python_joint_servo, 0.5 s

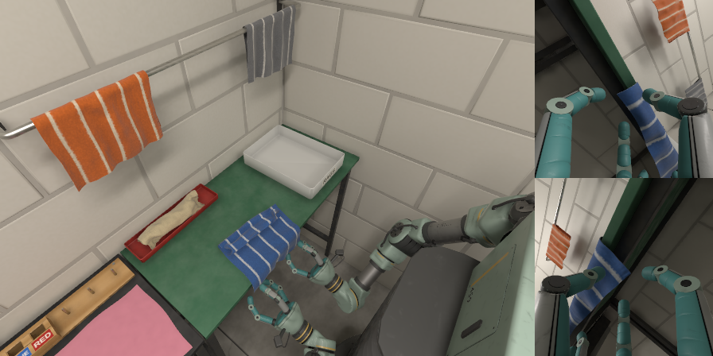R joints 32 14 -104 62 -37 -118 -6, 512 -102 750, 92 0 39, 39 0 -92, 58, tips 0 -37 146, 32 18 147, -32 19 147. L joints 40 16 -114 73 -22 -128 -5, 510 96 779, 93 0 38, -38 0 93, 58, tips 0 37 146, 33 -18 147, -32 -18 147. Torso joints 349. Base. Camera 255 346 1625, 45 -53 -72, -78 -62 -3
right.servo_j([0.565, 0.252, -1.811, 1.077, -0.647, -2.060, -0.100])
right.gripper.move(0.058)
right.move_thumb(0.000, -0.037, 0.146)
right.move_index(0.032, 0.018, 0.147)
right.move_middle(-0.032, 0.019, 0.147)
left.servo_j([0.694, 0.280, -1.991, 1.275, -0.383, -2.242, -0.087])
left.gripper.move(0.058)
left.move_thumb(0.000, 0.037, 0.146)
left.move_index(0.033, -0.018, 0.147)
left.move_middle(-0.032, -0.018, 0.147)
torso.move(0.349)
base.move(0.000, 0.000, 0.000)

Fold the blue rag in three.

right.servo_j([0.574, 0.236, -1.782, 1.037, -0.686, -2.099, -0.070])
right.gripper.move(0.056)
right.move_thumb(0.000, -0.036, 0.146)
right.move_index(0.031, 0.018, 0.146)
right.move_middle(-0.032, 0.018, 0.146)
left.servo_j([0.684, 0.255, -1.962, 1.178, -0.436, -2.271, -0.026])
left.gripper.move(0.054)
left.move_thumb(0.000, 0.036, 0.146)
left.move_index(0.030, -0.017, 0.146)
left.move_middle(-0.030, -0.017, 0.146)
